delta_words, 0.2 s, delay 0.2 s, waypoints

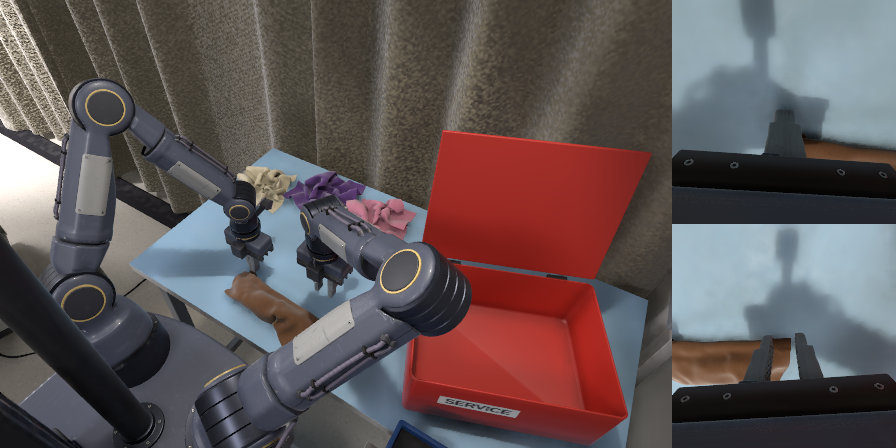R -24 781 560, 0 100 0, 85 0 -53, 24. L -208 854 682, 0 100 -1, 84 -1 -54, 0. Base. Camera 868, 0 72 70, 100 0 0

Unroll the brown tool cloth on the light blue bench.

R right 0 tipaway 0 L right 6 down 2 away 12 tipaway 1 open 4 B500500500
